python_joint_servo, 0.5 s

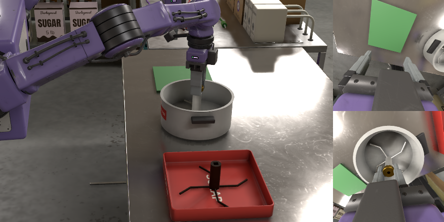R joints 116 3 59 63 99 94 -132, 572 2 1005, 0 0 -100, -46 -89 0, 30. L joints 138 42 43 86 -25 -100 58, 547 295 1066, 0 0 -100, 0 -100 0, 94. Torso joints 730. Base. Camera 258 -1228 1616, 16 86 -48, 98 -17 2
right.servo_j([2.029, 0.050, 1.034, 1.103, 1.728, 1.641, -2.301])
right.gripper.move(0.030)
left.servo_j([2.401, 0.742, 0.749, 1.508, -0.444, -1.744, 1.017])
left.gripper.move(0.094)
torso.move(0.730)
base.move(0.000, 0.000, 0.000)

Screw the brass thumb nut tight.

right.servo_j([2.060, 0.028, 0.980, 1.101, 1.798, 1.613, -1.212])
right.gripper.move(0.001)
left.servo_j([2.401, 0.740, 0.749, 1.505, -0.441, -1.747, 1.017])
torso.move(0.729)
